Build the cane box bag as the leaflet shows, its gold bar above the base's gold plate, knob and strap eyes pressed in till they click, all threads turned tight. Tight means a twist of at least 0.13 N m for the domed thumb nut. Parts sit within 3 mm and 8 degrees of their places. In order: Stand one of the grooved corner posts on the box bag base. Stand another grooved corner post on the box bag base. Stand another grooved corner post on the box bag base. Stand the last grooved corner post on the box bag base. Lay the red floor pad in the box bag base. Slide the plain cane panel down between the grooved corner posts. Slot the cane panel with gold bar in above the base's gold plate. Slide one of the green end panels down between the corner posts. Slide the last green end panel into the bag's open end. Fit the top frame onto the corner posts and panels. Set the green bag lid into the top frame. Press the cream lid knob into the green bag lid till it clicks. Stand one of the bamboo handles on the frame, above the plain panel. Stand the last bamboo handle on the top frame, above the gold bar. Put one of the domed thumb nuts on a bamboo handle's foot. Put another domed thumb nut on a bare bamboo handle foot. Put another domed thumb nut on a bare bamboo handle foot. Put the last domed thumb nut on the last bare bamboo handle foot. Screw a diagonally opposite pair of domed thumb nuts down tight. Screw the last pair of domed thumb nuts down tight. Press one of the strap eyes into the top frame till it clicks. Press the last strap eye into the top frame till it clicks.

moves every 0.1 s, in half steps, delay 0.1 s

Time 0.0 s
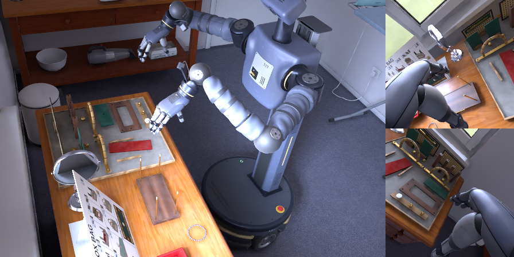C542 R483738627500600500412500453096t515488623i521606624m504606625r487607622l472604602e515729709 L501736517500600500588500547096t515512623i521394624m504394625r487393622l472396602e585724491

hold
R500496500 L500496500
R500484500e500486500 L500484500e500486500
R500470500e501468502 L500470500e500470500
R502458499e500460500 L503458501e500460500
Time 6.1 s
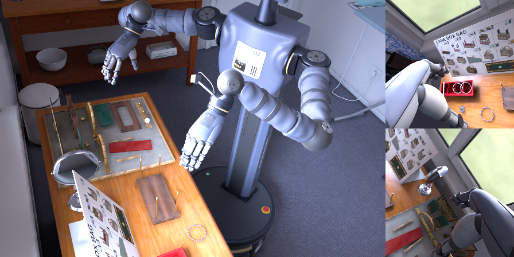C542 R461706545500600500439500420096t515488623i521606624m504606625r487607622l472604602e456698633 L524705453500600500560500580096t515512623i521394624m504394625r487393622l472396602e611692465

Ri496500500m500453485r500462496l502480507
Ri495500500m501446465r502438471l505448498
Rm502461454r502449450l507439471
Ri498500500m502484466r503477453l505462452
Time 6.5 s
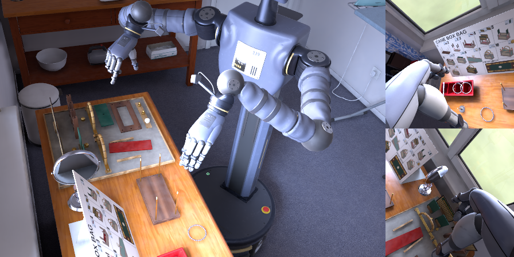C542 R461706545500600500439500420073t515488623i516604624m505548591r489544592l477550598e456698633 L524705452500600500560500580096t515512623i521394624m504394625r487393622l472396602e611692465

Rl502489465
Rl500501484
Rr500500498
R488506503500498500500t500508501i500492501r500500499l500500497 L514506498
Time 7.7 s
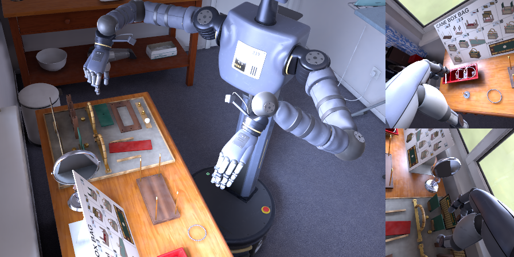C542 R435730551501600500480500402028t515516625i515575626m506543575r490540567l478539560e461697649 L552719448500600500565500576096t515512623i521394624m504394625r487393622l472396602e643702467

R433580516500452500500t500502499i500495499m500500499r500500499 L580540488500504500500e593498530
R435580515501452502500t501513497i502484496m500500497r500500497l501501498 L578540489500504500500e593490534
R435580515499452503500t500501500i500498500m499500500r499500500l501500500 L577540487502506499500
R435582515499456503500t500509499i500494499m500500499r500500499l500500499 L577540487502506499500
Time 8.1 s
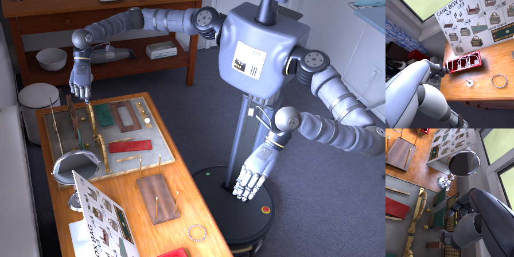C542 R421748555501600500516500401013t516525623i517563624m506543573r490540565l479539558e460707641 L569728445500600500568500573096t515512623i521394624m504394625r488393622l472396602e664701474

R438582513501462502500t499496501i498509502m500500502r500500501l500500501 L579540486500504500500
R450576510501472502500i499507501l500500501 L580540488500504500500
R465562509501482502500 L580538488500504500500
R479542507 L580538488500504500500
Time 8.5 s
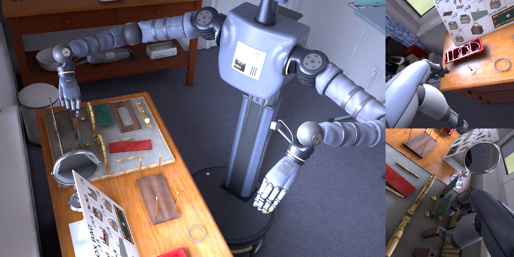C542 R410764557501600500537499407020t515522624i515572625m506543575r490540566l479539560e459714627 L587737442500600500571500571096t515512623i521394624m504394625r487393622l472396602e680694485

R493518503501498502500 L580538488500506500500
L573536488
L563532490500502500500
L543524493500502500500
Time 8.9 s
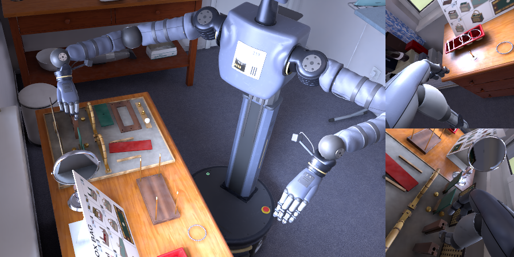C542 R409767557500600500538500407021t515521624i515572625m506543575r490540566l479539560e459715625 L602745440500600500573500569096t515512623i521394624m504394625r487393622l472396602e690685495

L518510497
hold
hold
hold
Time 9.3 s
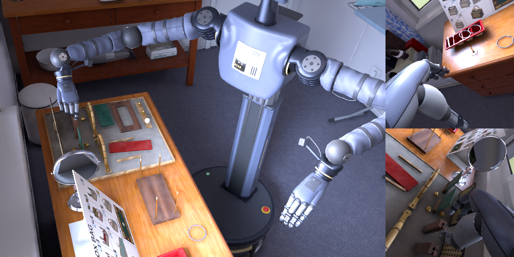C542 R409767557500600500538500407021t515521624i515572625m506543575r490540566l479539560e459715625 L605746439500600500573500568096t515512623i521394624m504394625r488393622l472396602e691684496

R498516501
R498530501
R498536501
R499530503 L500500500
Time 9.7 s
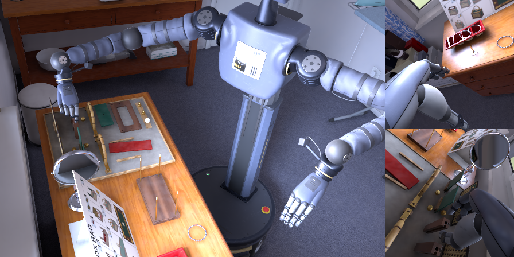C542 R408772558500600500538500407021t515521624i515572625m506543575r490540566l479539560e459717624 L605746439500600500573500568096t515512623i521394624m504394625r487393622l472396602e691684496

R501516502
R500504500
hold
hold
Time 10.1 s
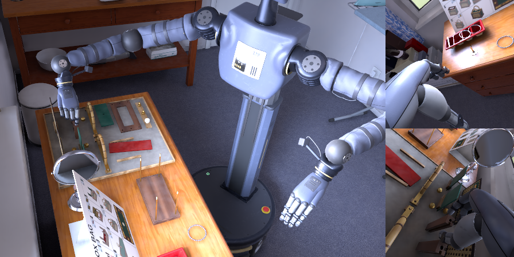C542 R408774558500600500538500407021t515521624i515572625m506543575r490540566l479539560e459718623 L605746439500600500573500568096t515512623i521394624m504394625r487393622l472396602e691684496

Rt500504500i500496500
Rt500505500i500495500
Rt500505500i500495500
Rt500504500i500495500
Rt500504500i500495500
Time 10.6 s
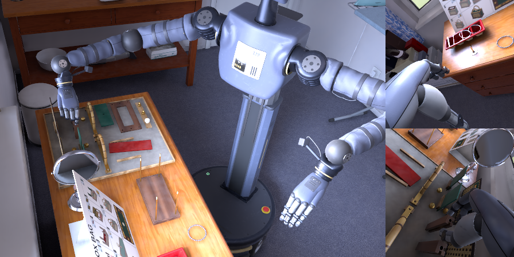C542 R408774558500600500538500407014t515527624i515568625m506543575r490540566l479539560e459718623 L605746439500600500573500568096t515512623i521394624m504394625r487393622l472396602e691684496

Rt500504500i500495500
Rt500504500i500495500
Rt500504500i500494500
Rt500504500i500496500
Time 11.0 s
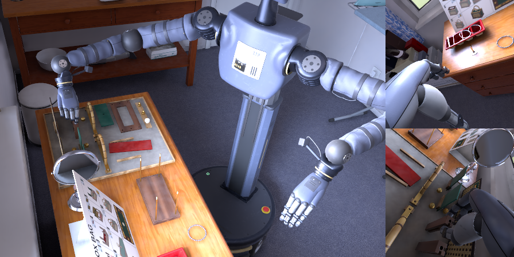C542 R408774558500600500538500407007t515531624i515562626m506543575r490540566l479539560e459718623 L605746439500600500573500568096t515512623i521394624m504394625r488393622l472396602e691684496

Rt501503499i501496498m500500499
Rt501507498i502492497m500500497r500500497l500500497
Ri501492497l501500497
Rt501509498m500500497r500500497
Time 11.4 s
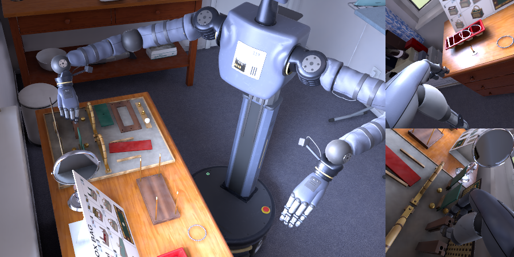C542 R408774558500600500538500407006t515531624i516560625m506543573r490540564l479539558e459718623 L605746439500600500573500568096t515512623i521394624m504394625r487393622l472396602e691684496

Rm500500497r500500497l501501498
Rm500500497l500500498
Rt500508498m500500497r500500497l500500498
Rm500500497r500500497l500500498
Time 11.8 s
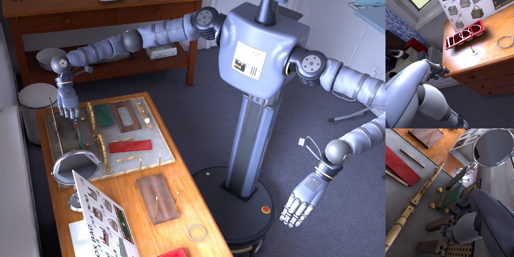C542 R408774558500600500538500407005t515532624i516560625m506544569r490540561l479540555e459718623 L605746439500600500573500568096t515512623i521394624m504394625r487393622l472396602e691684496

R500496500
R500478500t501508498m500500497r500501498l500501498
R502456499e493476514
R510430498500504500500
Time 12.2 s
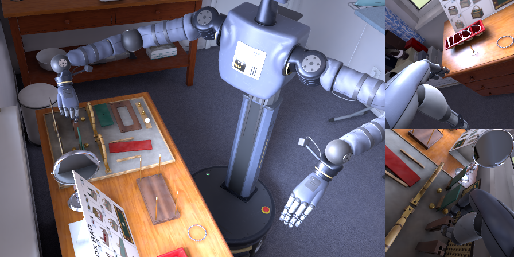C542 R408771558500600500538500407005t515532624i516560625m507544566r490541558l479540553e459715625 L605746439500600500573500568096t515512623i521394624m504394625r487393622l472396602e691684496

R519410494500508500500m500501498r499501499l500501499
R540410483500516500500
R559422470500524500500
R574438460499530498500
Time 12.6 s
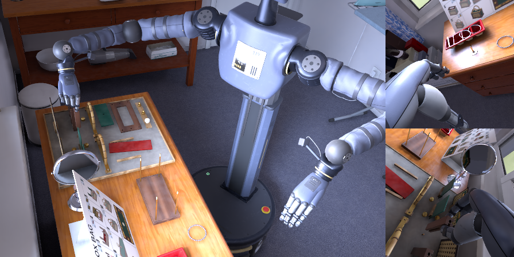C542 R415753555499600500529501404006t515532624i516560625m507545564r490542557l478541552e459709635 L605746439500600500573500568096t515512623i521394624m504394625r487393622l472396602e691684496

R580452448499534498500
R583464440501538497500
R583472434501538497500
R580478429499540498500
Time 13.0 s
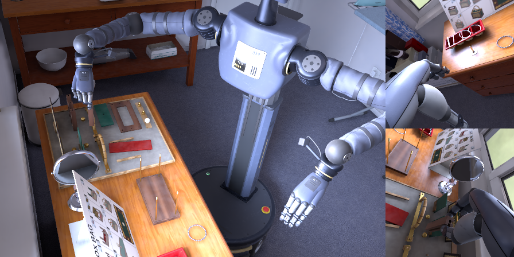C542 R432743543500600501503501400006t515532624i516560625m507545563r490542557l478541552e459707638 L605746439500600500573500568096t515512623i521394624m504394625r487393622l472396602e691684496

R578482428499542498500
R577484426499544498500
R575486422500544500500
R573490421500544500500
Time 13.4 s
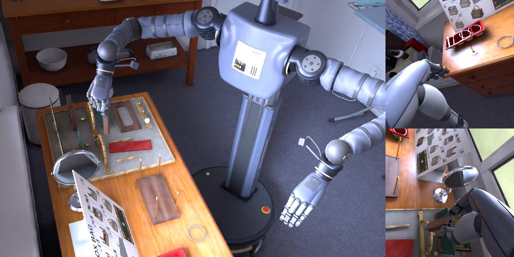C542 R449740527501600501472501404006t515532624i516560625m507545563r490542557l478541552e457711625 L605746439500600500573500568096t515512623i521394624m504394625r487393622l472396602e691684496

R569492418500544500500e502522393
R569494416500544500500e510516381
R569494416500544500500
R568496414502544499500
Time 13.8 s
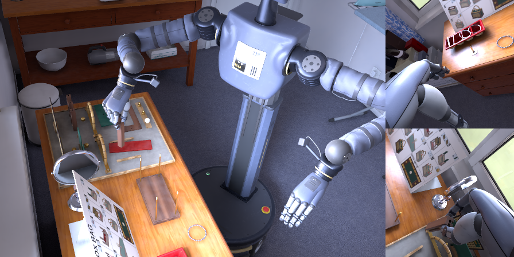C542 R464738509501600501443501418006t515532624i516560625m507545563r490542557l478541552e460716600 L605746439500600500573500568096t515512623i521394624m504394625r487393622l472396602e691684496

R566498415502542499500
R563498414501538502500
R563498412501536502500
R562500411500534500500
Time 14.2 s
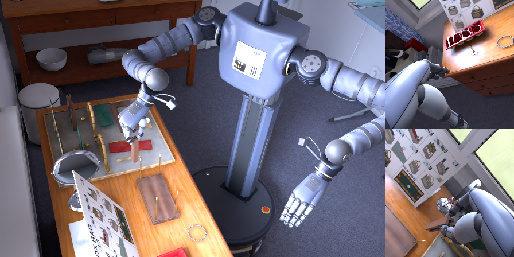C542 R478737490502600501420502439006t515532624i516560625m507545563r490542557l478541552e471716572 L605746439500600500573500568096t515512623i521394624m504394625r487393622l472396602e691684496

R560502411500532500500e569466397
R556504413501528502500e567452408
R548502419501522502500e572458419
R538506436500512500500
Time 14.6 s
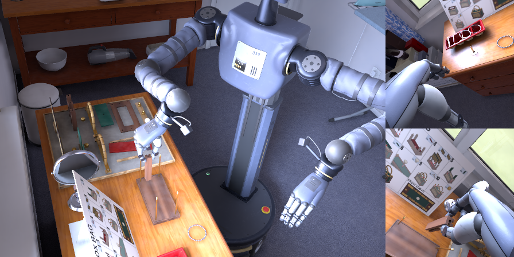C542 R491738471502600502409502459006t515532624i516560625m507545563r490542557l478541552e487708551 L605746439500600500573500568096t515512623i521394624m504394625r487393622l472396602e691684496

R525506457
R511506480
hold
hold
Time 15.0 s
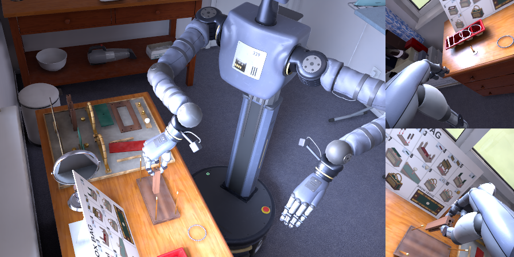C542 R496739462502600502407503463006t515532624i516560625m507545563r490542557l478541552e493707546 L605746439500600500573500568096t515512623i521394624m504394625r487393622l472396602e691684496

hold
R505504491
R508506483e511488491
R507506486e507482491
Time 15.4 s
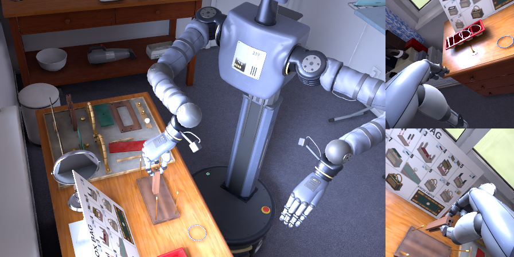C542 R496740461502600502407503462006t515532624i516560625m507545563r490542557l478541552e494706545 L605746439500600500573500568096t515512623i521394624m504394625r487393622l472396602e691684496

R503504492e502486495
R500504496499502498500e501490497
Re499490498
R500502500500500500500
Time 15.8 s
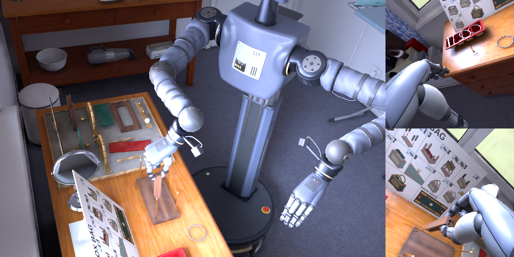C542 R497741459503600502407503463006t515532624i516560625m507545563r490542557l478541552e494703545 L605746439500600500573500568096t515512623i521394624m504394625r487393622l472396602e691683496

R501504502e496492500
R500506500e496490500
R500508500e496488500
R500508500e496492502
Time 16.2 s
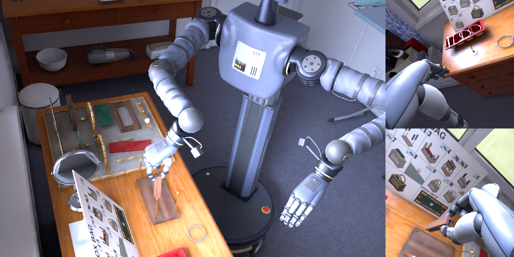C542 R497742459502600502407503463006t515532624i516560625m507545563r490542557l478541552e494701545 L605746439500600500573500568096t515512623i521394624m504394625r487393622l472396602e691684496

R498506501e496494502
R499504503
hold
hold
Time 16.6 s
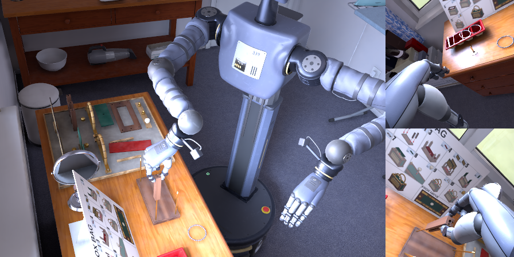C542 R497743459502600502407503463006t515532624i516560625m507545563r490542557l478541552e493700545 L605746439500600500573500568096t515512623i521394624m504394625r487393622l472396602e691683496

R500500500t502509497i501493498r500501499
R500504500
R500522500502500499500e502502499
R500544500e502502499
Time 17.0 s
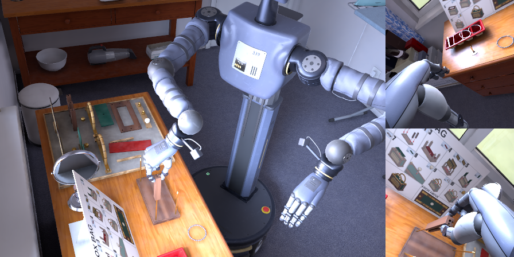C542 R497744459502600502407503463005t516532624i515561625m507545563r490542556l478541551e493701545 L605746439500600500573500568096t515512623i521394624m504394625r488393622l472396602e691684496

R500560500504500498500e504500498
R500568500504500498500e509510496
R500572500504500498500e514526498
R503572501504500498500e519532498
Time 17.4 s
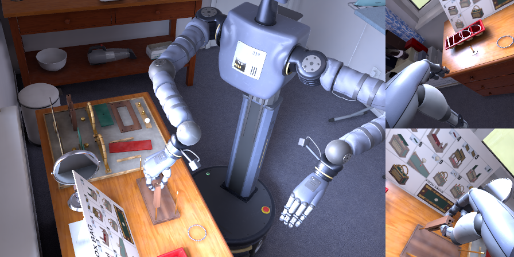C542 R497758459503600505407505463006t516532624i515561625m507545563r490542556l478541551e495703544 L605746439500600500573500568096t515512623i521394624m504394625r487393622l472396602e691684496

R501564502
R500552500502500499500
R500536500
R500518500
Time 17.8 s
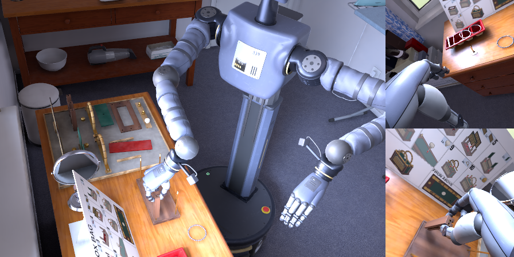C542 R497771459504600507407506463006t516532624i515561625m507545563r490542556l478541551e499709544 L605746439500600500573500568096t515512623i521394624m504394625r487393622l472396602e691683496

R501512502
R501510502
R501506502492500501500t500508498
R501502502485500504500
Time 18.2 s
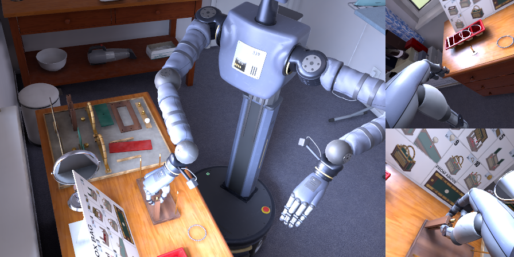C542 R497773459504600506407506463006t516532624i515561625m507545563r490542556l478541551e498710544 L605746439500600500573500568096t515512623i521394624m504394625r487393622l472396602e691683496

hold
hold
hold
hold
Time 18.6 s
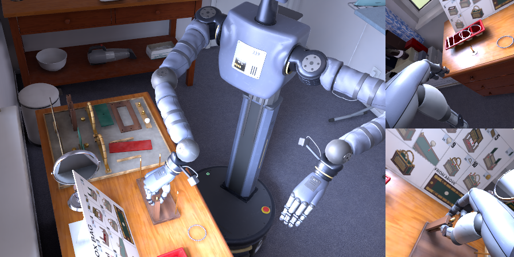C542 R497773460502600500407502463006t516532624i515561625m507545563r490542556l478541551e496711546 L605746439500600500573500568096t515512623i521394624m504394625r488393622l472396602e691683496

Rt500504499i501496499
Rt501500500i500499500
Rt500498500i500502500
Rt500497500i499503500
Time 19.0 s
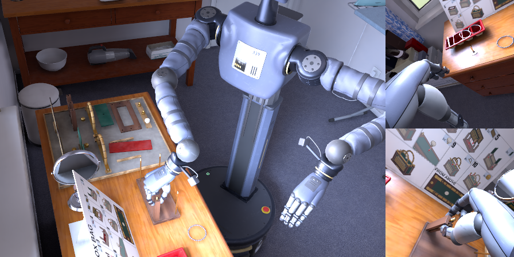C542 R497773460502600500407502463008t516531624i516562626m507545563r490542556l478541551e496711546 L605746439500600500573500568096t515512623i521394624m504394625r487393622l472396602e691683496

Rt500496500i500504500
Rt500493500i500508500m500500502r500499502l500500502
Rt500493500i500508500m500499505r500499504l500499504
Rm500499504l500499503
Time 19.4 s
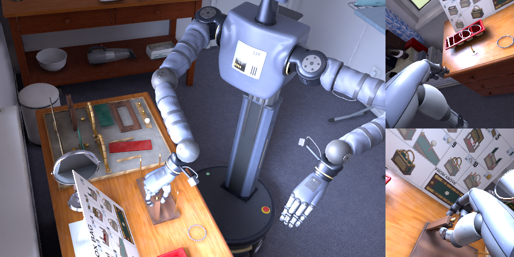C542 R497774459502600500407502463018t515524624i515570626m507544566r490541559l478541553e497711546 L605746439500600500573500568096t515512623i521394624m504394625r487393622l472396602e691683496

Rm500500506r500499506l501497504
Rm500500506l501499504
R498482501r500499504l501499504
R498452501r500500502
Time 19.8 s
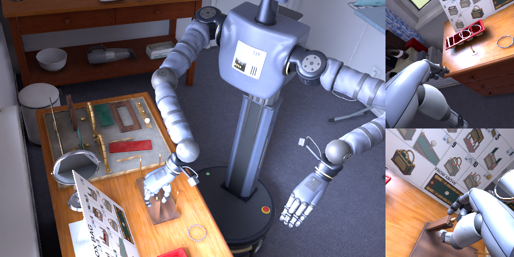C542 R497772459502600500407502463021t515522624i515572626m507544573r490540564l479539559e496711546 L605746439500600500573500568096t515512623i521394624m504394625r487393622l472396602e691683496

R491444515m500500501
R477460543r500500501e443476529
R460476569e422484551
R447484586
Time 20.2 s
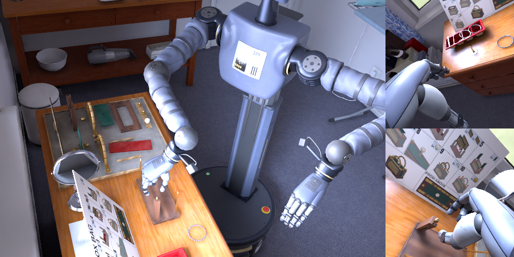C542 R493763468501600500407501463021t515522624i515572626m507544574r490540566l479539560e485706552 L605746439500600500573500568096t515512623i521394624m504394625r487393622l472396602e691683496

R444490593
R443494596
R442496594503500501500
R440498593e440490589
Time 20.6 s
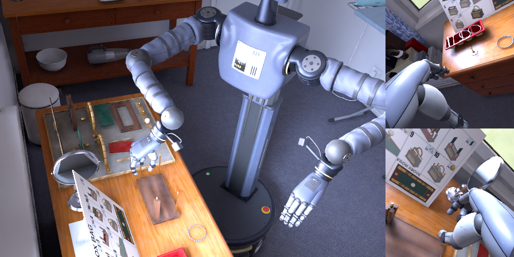C542 R480761488501600500407501463021t515522624i515572626m507544574r490540566l479539560e468706571 L605746439500600500573500568096t515512623i521394624m504394625r487393622l472396602e691683496

R437498592e446486593
R437498592e453488598
R437500592e461490602
R436500588500500500500e468488603
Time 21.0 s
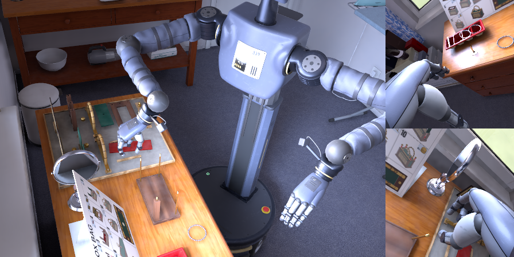C542 R467761508501600500407501463021t515522624i515572626m507544574r490540566l479539560e458704592 L605746439500600500573500568096t515512623i521394624m504394625r487393622l472396602e691683496

R433498587e476486602
R432498586e483486603
R430500586e490482600
R430500584
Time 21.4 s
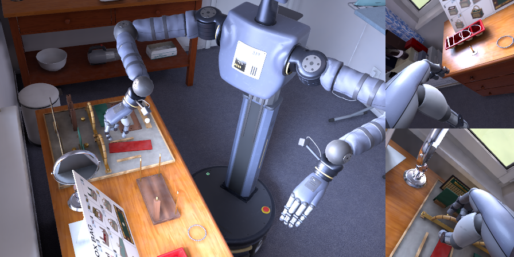C542 R452761527501600500407501463021t515522624i515572626m507544574r490540566l479539560e454700614 L605746439500600500573500568096t515512623i521394624m504394625r487393622l472396602e691684496

R429500583
R426502582
R425504580501498502500
R422502577
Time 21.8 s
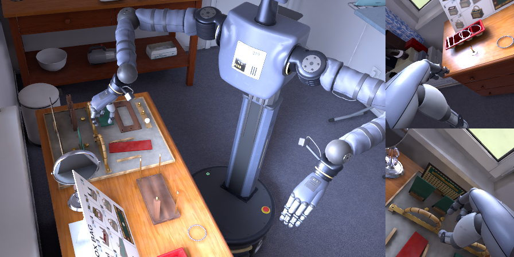C542 R436761545500600500407501462021t515522624i515572626m507544574r490540566l479539560e456697634 L605746439500600500573500568096t515512623i521394624m504394625r487393622l472396602e691684496

R419504574
R418506572
R415508567
R413510561
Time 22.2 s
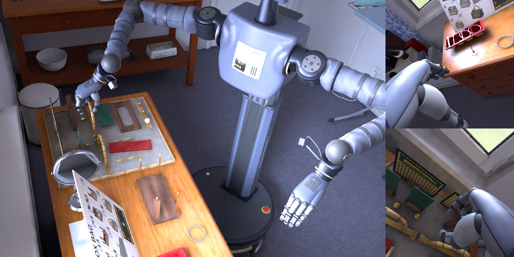C542 R418762561500600500408500462021t515522624i515572626m507544574r490540566l479539560e460694647 L605746439500600500573500568096t515512623i521394624m504394625r488393622l472396602e691684496

R422516551
R437522536e502496504
R458520520e499498498
R483510507e499500498
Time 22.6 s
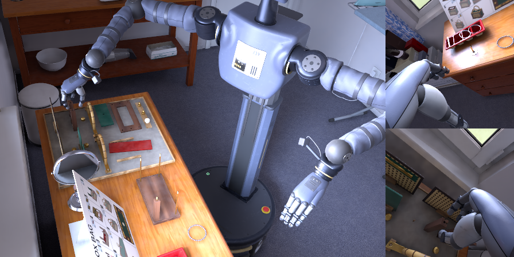C542 R404766569500600500408500462021t515522624i515572626m507544574r490540566l479539560e460693648 L605746439500600500573500568096t515512623i521394624m504394625r487393622l472396602e691683496

R498502501
hold
hold
R502516499
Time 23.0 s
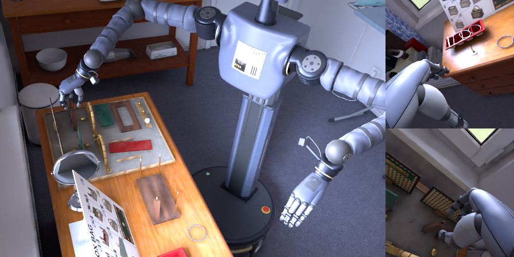C542 R404766569500600500407500462021t515522624i515572626m507544574r490540566l479539560e460693648 L605746439500600500573500568096t515512623i521394624m504394625r488393622l472396602e691683496

R501532497
R501536497
R500530500
R501518502
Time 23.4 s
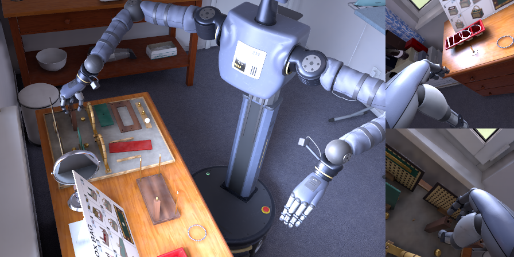C542 R404773569500600500408500462021t515522624i515572626m507544574r490540566l479539560e460695646 L605746439500600500573500568096t515512623i521394624m504394625r487393622l472396602e691683496

R500506500
hold
hold
Rt500504500i500495500
Ri500494500
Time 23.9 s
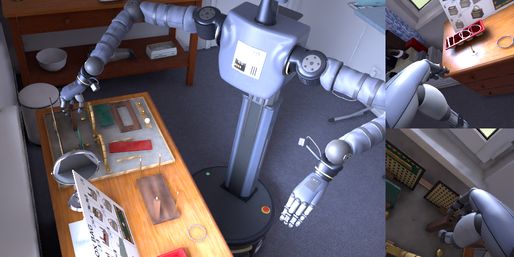C542 R404774569500600500407500462020t515523624i515571626m507544574r490540566l479539560e460696646 L605746439500600500573500568096t515512623i521394624m504394625r487393622l472396602e691683496

Rt500504500i500494500
Rt500504500i500494500
Ri500494500
Rt499504500i500494500
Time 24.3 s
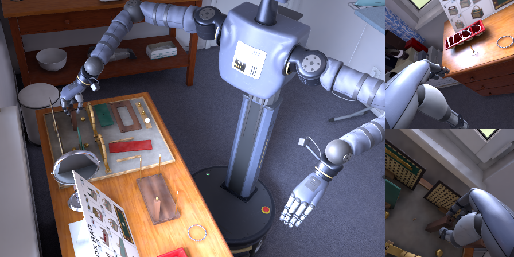C542 R404774569500600500407500462011t516528624i515563626m507544574r490540566l479539560e460696646 L605746439500600500573500568096t515512623i521394624m504394625r487393622l472396602e691683496

Rt499504500i500494500
Rt500504500i501494500
Rt501502500i501496499
Rt501506498i501492497m500500498r500500498l500501498
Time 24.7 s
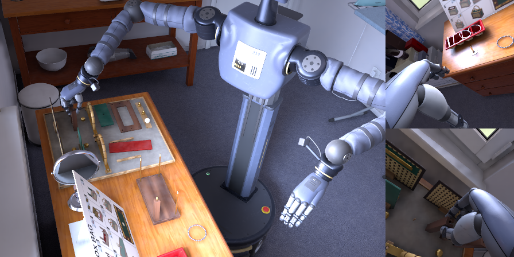C542 R404774569500600500407500462007t515529625i516559626m507544574r490540566l479539560e460696646 L605746439500600500573500568096t515512623i521394624m504394625r487393622l472396602e691683496

Rt501508498i501492497m500500497r500500497l501500497
Rt500510497i501491497m500500497r500500497l501500497
Rm500500497r500500497l501500497
Rm500500497r500500497
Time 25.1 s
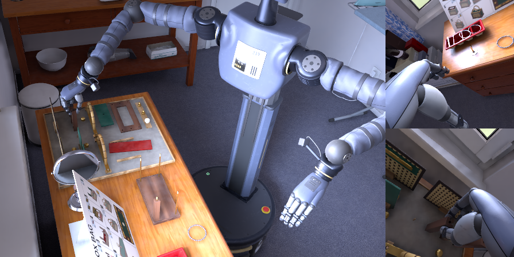C542 R404774569500600500407500462006t515530624i516558626m507544570r490540562l479539556e460696646 L605746439500600500573500568096t515512623i521394624m504394625r488393622l472396602e691683496

Rt501509498m500500497r500500497l500500498
R500496500m500500497r500500497l500500498
R500478500
R504454498m500500497r500501498l500501498
